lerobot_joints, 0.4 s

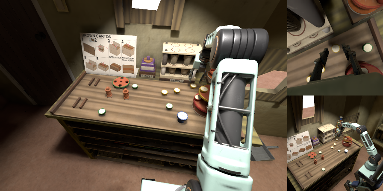R joints 4 45 -8 69 6 52 -1, 704 -106 94, 25 -5 -97, -20 -98 0, 56. Torso joints 267. Base. Head 8 45. Camera 1 146 606, 70 10 -71, 14 -99 0
{"j1.pos": 4.2, "j2.pos": 44.8, "j3.pos": -7.8, "j4.pos": 69.1, "j5.pos": 6.0, "j6.pos": 51.6, "j7.pos": -0.7, "grip.pos": 40, "t1.pos": 266.8, "forward.pos": 0.0, "left.pos": 0.0, "turn_left.pos": 0.0, "pan.pos": 7.8, "tilt.pos": 45.0}

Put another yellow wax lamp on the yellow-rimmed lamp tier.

{"j1.pos": 4.2, "j2.pos": 45.0, "j3.pos": -7.7, "j4.pos": 70.0, "j5.pos": 6.0, "j6.pos": 50.3, "j7.pos": -0.9, "grip.pos": 40, "t1.pos": 266.8, "forward.pos": 0.0, "left.pos": 0.0, "turn_left.pos": 0.0, "pan.pos": 7.9, "tilt.pos": 45.1}
